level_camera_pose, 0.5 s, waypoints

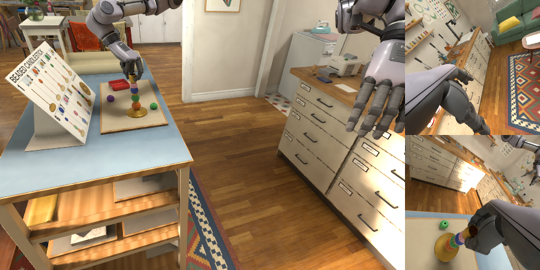R -263 361 891, -1 100 -1, 96 0 -29, 22, tips 14 28 124, 22 66 125, 5 64 125, -12 43 56, -28 40 50. L 321 209 390, 0 100 0, 51 0 86, 96, tips 15 12 123, 26 -105 124, 5 -106 125, -16 -106 122, -40 -102 103. Base. Camera 542, 3 58 81, 100 -6 0
R434590473499600499596500471022t500500500i500500500m500500500r500500500l500500500 L580552347500600500551500586096t500500500i500500500m500500500r500500500l500500500 B500500500

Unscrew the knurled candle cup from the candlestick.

R434590473500600500586500551007t503515496i499492498m500492498l501498501
